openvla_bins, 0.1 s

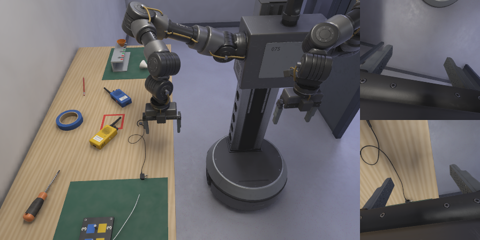R -66 37 997, 2 72 70, 100 -4 1, 110. L 378 -4 870, 0 70 72, 100 -6 6, 102. Camera 820, -2 -72 -70

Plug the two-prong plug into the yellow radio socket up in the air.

119 140 120 130 127 126 162 123 127 133 140 109 119 143
